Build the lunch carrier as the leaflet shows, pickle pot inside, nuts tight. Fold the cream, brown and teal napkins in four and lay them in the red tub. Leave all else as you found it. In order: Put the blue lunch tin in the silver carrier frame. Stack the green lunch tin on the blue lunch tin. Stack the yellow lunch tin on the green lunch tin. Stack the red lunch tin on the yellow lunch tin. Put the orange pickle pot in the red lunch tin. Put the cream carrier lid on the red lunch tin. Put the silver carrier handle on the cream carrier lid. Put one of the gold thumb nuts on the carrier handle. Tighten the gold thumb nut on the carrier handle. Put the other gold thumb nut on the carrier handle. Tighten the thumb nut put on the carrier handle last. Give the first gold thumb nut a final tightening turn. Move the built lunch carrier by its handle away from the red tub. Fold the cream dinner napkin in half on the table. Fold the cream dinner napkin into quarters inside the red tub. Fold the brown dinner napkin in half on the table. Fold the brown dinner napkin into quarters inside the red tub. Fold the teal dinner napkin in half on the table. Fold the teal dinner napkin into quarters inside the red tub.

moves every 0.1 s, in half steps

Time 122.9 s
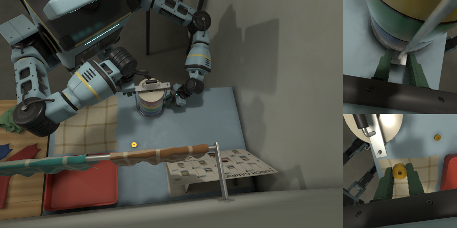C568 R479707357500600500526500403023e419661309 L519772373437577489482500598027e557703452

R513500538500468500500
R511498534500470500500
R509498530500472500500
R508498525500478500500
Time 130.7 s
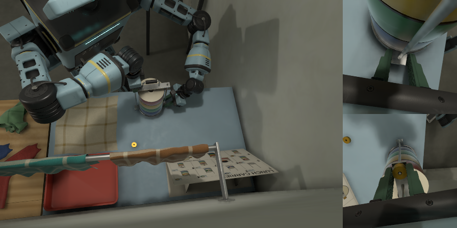C568 R483719366500600499482501598023e426649317 L519772373437577488482500598027e557703452

R502506501502590501500
R502506501502588501500
R502506501500588500500
R502506501500590500500e500476513
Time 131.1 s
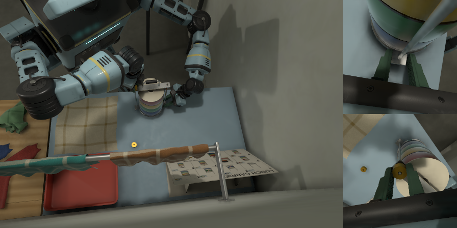C568 R483719366500600499546501589023e425646319 L519772373437577488482500598027e557703452

R502506501503590500500
R502506501503588500500
R502506501502588501500e500476516
R502506501500590500500
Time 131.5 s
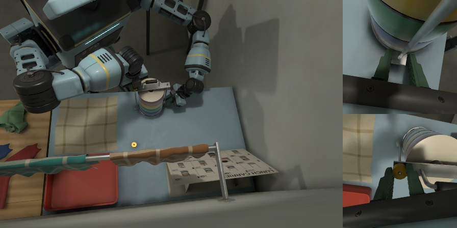C568 R483719366500600500591500541023e425640322 L519772373437577488482500598027e557703452

R502506501500590500500
R502506501502588501500
R502506501500590500500
R502506501500584500500
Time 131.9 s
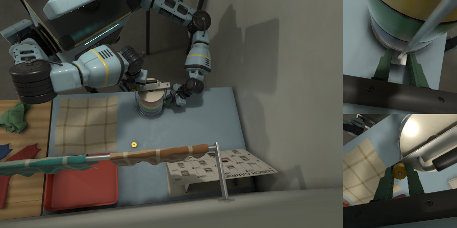C568 R483719366500600499599500484023e424635326 L519772373437577488482500598027e557703452

R502506501503552500500
hold
R502506501500504500500
hold
